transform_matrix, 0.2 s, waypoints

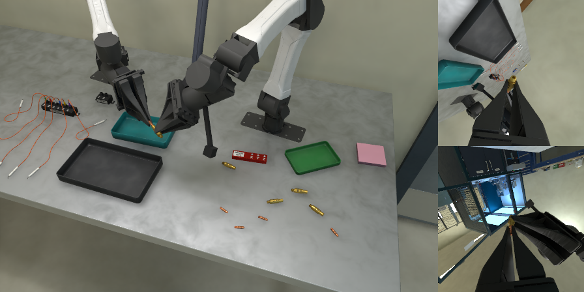R 362 61 183, 49 87 -6, -87 49 3, 5. L 382 108 189, 30 -81 -51, 57 -28 77, 11. Camera 861 480 763, -62 -29 -73, -42 91 0
right matrix: -0.054 -0.869 0.492 0.362 -0.036 0.494 0.869 0.061 -0.998 0.029 -0.058 0.183; gripper: 0.005
left matrix: 0.766 0.571 0.297 0.382 0.521 -0.278 -0.807 0.108 -0.378 0.773 -0.510 0.189; gripper: 0.011

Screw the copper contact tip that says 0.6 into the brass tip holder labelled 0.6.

right matrix: -0.413 -0.768 0.489 0.360 0.168 0.463 0.870 0.061 -0.895 0.442 -0.063 0.183; gripper: 0.002
left gripper: 0.006
